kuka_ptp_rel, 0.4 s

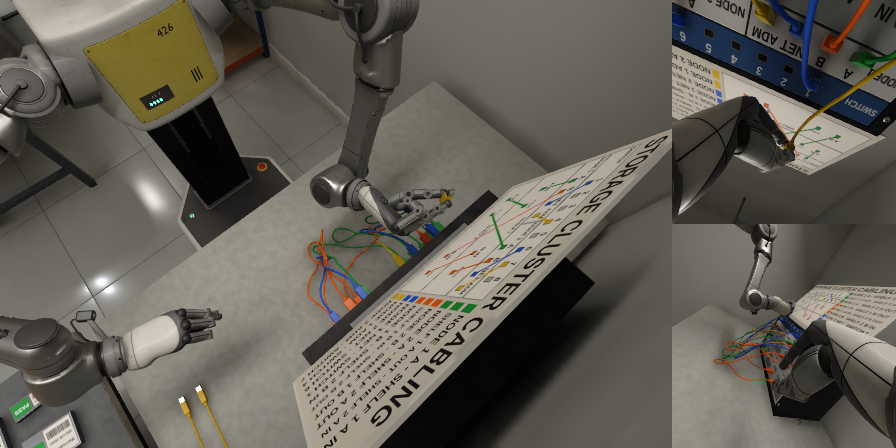R joints 52 81 -52 107 147 -38 -63, 600 -241 238, 13 50 -85, 30 80 52, 8, tips 16 34 134, 17 68 135, 7 47 80, -11 43 71. L joints 106 34 -143 104 3 -110 42, 735 222 365, 44 72 53, -87 49 5, 0, tips 17 -41 134, 17 -62 137, 7 -49 68, -11 -46 60. Torso joints 695. Base. Camera 828 -102 941, -29 24 -93, 65 76 -1

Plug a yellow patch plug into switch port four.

R: GRIP(8.1)
L: PTP_REL {A1 -2.28, A2 -0.08, A3 0.45, A4 -2.97, A5 -14.12, A6 2.24, A7 -8.71}
L: SET_thumb({thumb_x -1.0, thumb_y -0.2, thumb_z -0.1})
L: SET_index({index_x -1.0, index_y -0.9, index_z 0.0})
